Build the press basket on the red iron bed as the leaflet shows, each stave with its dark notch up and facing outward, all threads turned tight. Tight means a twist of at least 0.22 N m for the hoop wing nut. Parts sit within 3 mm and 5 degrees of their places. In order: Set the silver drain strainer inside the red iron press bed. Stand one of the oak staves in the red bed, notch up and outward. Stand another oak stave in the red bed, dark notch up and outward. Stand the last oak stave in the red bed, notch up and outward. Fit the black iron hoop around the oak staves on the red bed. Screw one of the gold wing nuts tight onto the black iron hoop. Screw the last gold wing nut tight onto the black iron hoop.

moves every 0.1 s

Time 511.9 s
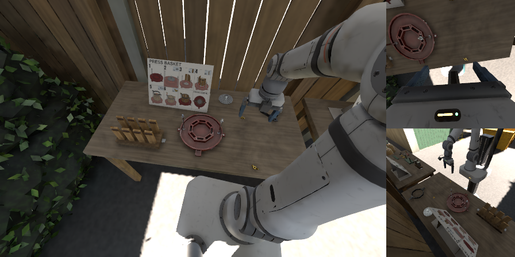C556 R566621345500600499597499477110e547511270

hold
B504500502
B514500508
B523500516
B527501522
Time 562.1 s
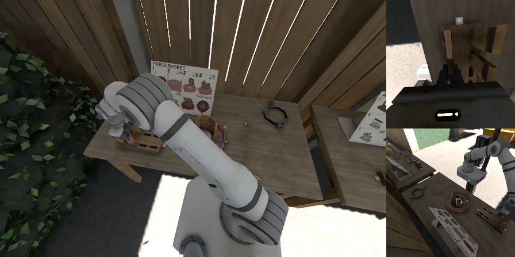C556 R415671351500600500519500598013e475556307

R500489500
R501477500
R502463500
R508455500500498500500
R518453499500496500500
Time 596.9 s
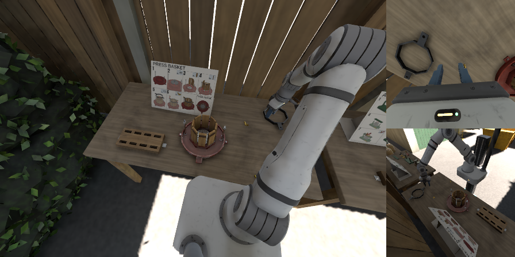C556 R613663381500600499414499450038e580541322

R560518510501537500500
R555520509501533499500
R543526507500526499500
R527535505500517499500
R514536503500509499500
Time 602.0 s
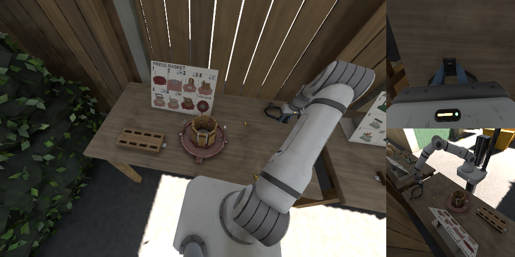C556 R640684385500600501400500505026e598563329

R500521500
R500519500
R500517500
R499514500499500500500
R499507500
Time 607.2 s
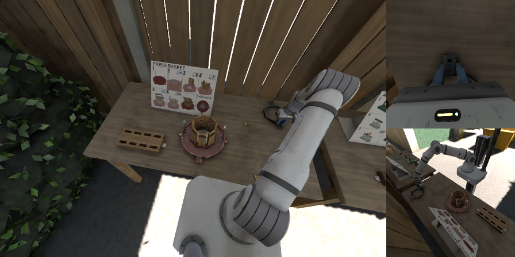C556 R640694386500600499400500505026e599571332

R500467501
R500465500
R500473499
R500485500
R500493500
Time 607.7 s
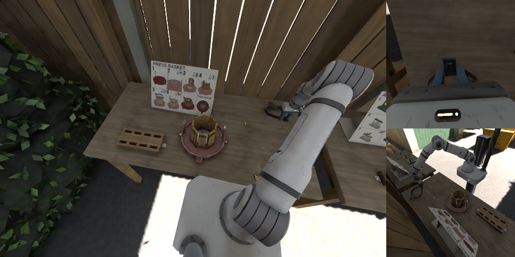C556 R640681386500600499400500505026e597562329

hold
hold
R500498500
hold
R500498500502500500500
hold
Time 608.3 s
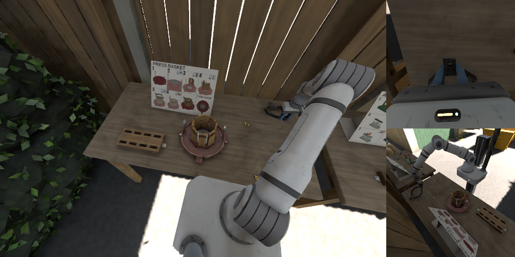C556 R640680386500600500400500505026e597562329

hold
hold
R500504500
R500510500
R499516499
R499519499
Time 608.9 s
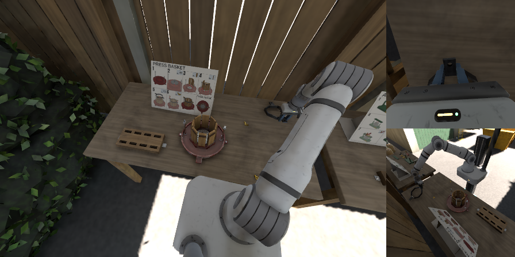C556 R640683387500600502400500505026e598564330

R500520500499500500500
R500519501
R500519500499500500500
R500514500
hold
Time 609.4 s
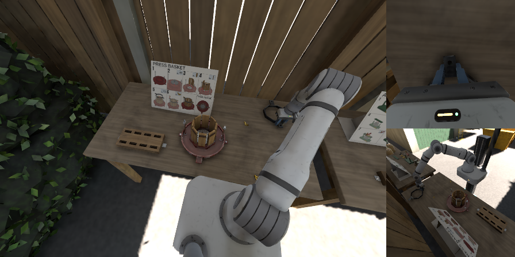C556 R640694386500600500400500505026e599571332

R500502500
hold
hold
R500499500500500500512
hold
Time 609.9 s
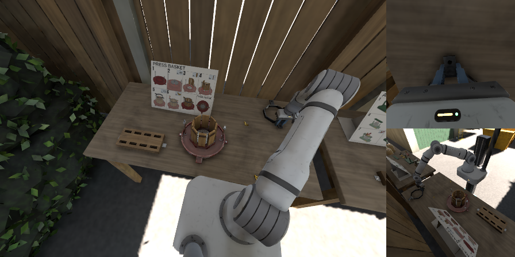C556 R640695386500600500400500505026e600571332

hold
hold
R500499499
R500495499
R500488500
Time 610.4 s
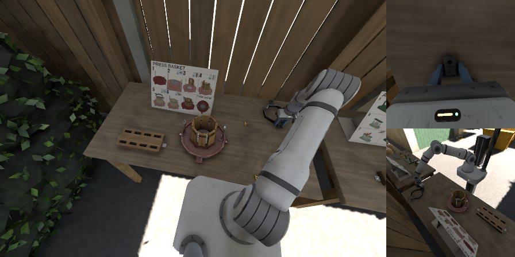C556 R640695386500600500400500505038e599570332

R499477500
R499469500
R500470500
R500478500
R500492500
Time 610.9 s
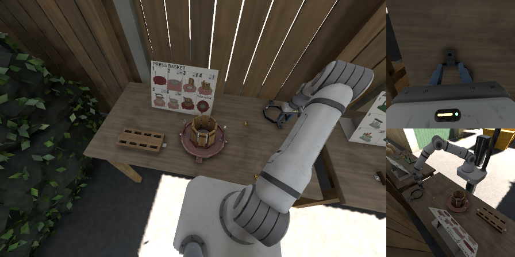C556 R640681387500600501400500505038e597562329

R500503501
R500510501
R500510500
R500507499
R500503500
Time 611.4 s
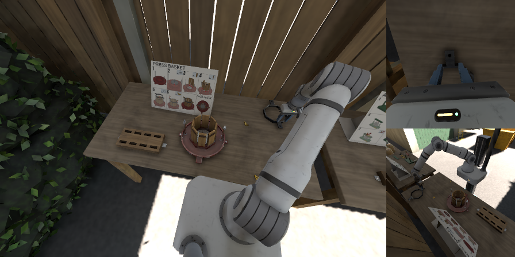C556 R640684387500600500400500505038e597564330

hold
hold
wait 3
R500505499
R500512499
R501520499
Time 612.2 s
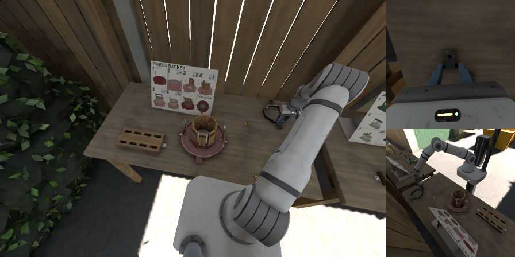C556 R640687387500600500400500505038e598566331

R501524500
R500519502
R500510503
R500503503
R500501501
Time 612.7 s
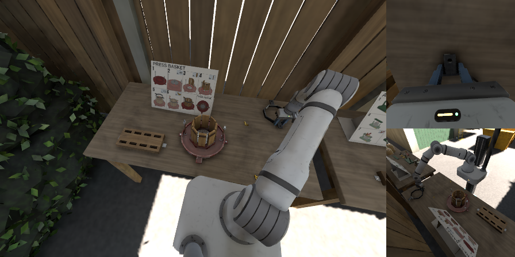C556 R640695387500600500400500505038e600572333

R500501501
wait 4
R500500500500500500462
hold
hold
hold
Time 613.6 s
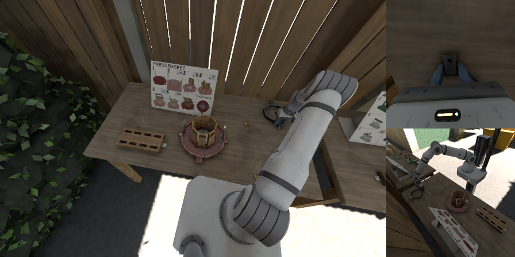C556 R640695388500600500400500505029e600572333

hold
hold
R500496500
R500490500
R500479500
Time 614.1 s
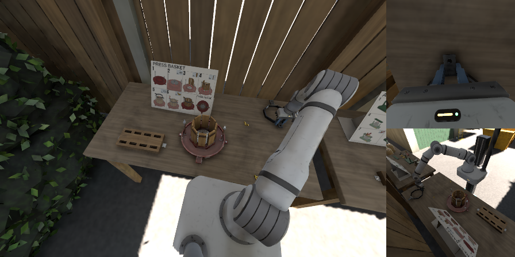C556 R640694387500600499400500505026e599571333

R500467501
R500464500
R500473500
R500485500
R500493500
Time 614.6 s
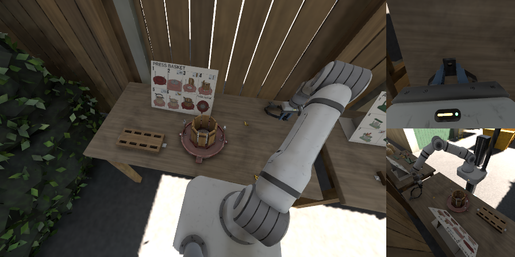C556 R640681388500600500400500505026e597563330

hold
hold
hold
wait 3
R500504500
R500510500
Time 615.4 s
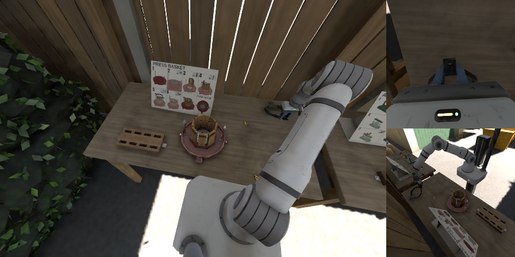C556 R640681388500600500400500505026e597563330

R500516499
R500519500
R500520500
R499520500
R499518500
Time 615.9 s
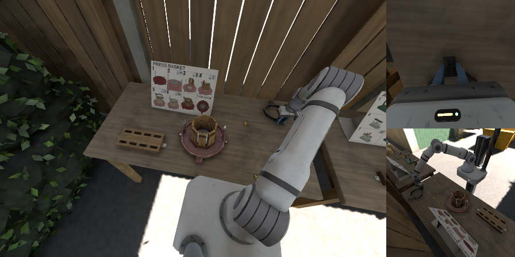C556 R640691388500600501400500505026e599569332

R500514500
R500507500
R500501500499500500500
hold
hold
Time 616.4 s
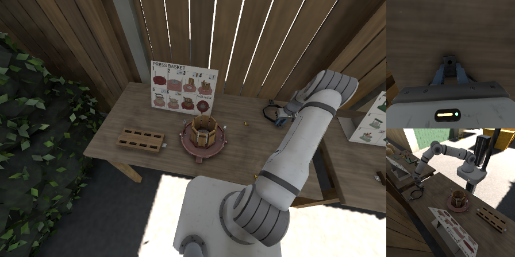C556 R640695388500600500400500505026e599572333

R502500497500498500500
R504499493500496500500
R508498487500493500500
R512497482500490500500
R516498476500487500500
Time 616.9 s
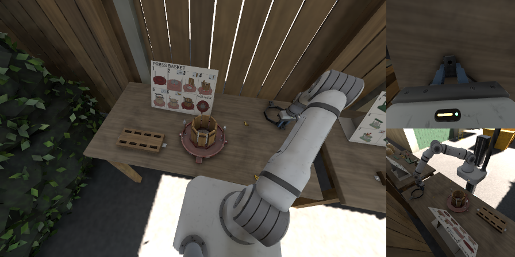C556 R643695383500600500400500495026e602571331

R519498473500484500500
R521498471500483499500
R522498470501482499500
R522499469501481500500
R523499469500480500500
